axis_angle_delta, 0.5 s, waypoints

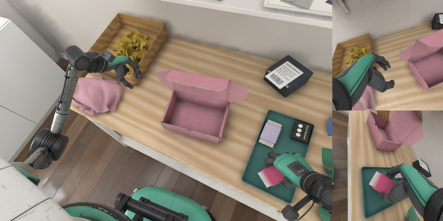R 390 -382 61, 0 0 -100, 72 69 1, 49, tips 15 14 124, 23 78 125, 6 78 125, -9 40 59, -21 40 54. L 541 163 189, -16 -34 -93, -99 1 17, 40, tips 15 -20 124, 23 -74 125, 6 -74 125, -10 -40 66, -22 -39 60. Base. Camera 213 -214 776, 36 32 -88, 34 -92 -19

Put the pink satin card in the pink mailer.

right position: 0.0 0.1 0.5; rotation: 0.61 0.79 0.09 0.2; gripper: 3.5; thumb: 0.2 2.2 -0.4; index: -0.1 -1.2 -0.2; middle: 0.0 -1.2 -0.3; ring: -0.1 0.2 -0.3; little: 0.0 0.2 -0.2
left position: 0.0 0.0 0.0; gripper: 3.9; thumb: 0.0 0.0 0.0; index: 0.0 0.0 0.0; middle: 0.0 0.1 0.0; ring: 0.0 0.0 0.0; little: 0.0 0.0 0.0
base: 0.0 0.0 0.0
